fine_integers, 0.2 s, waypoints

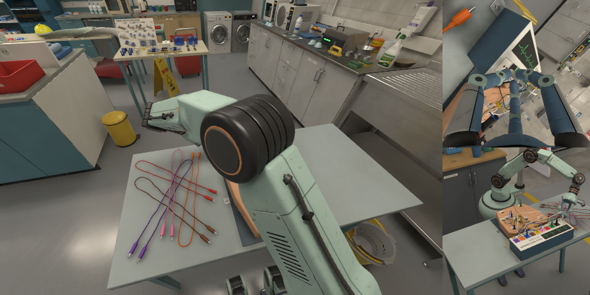R 565 120 128, 29 -67 -68, 25 -63 74, 11, tips 0 -18 147, 11 1 146, -11 2 145. Base. Head -13 46. Camera 56 192 587, 68 -16 -72, -22 -97 0
56526,11959,12838,22825,4465,2196,1056,0,-1830,14661,1067,123,14562,-1059,211,14529,0,0,0,-2245,7988

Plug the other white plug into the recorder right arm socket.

56395,11816,12606,22608,4472,2129,0,0,-1784,14686,-458,-10,13826,457,5,13768,-7,2,0,-2234,7992
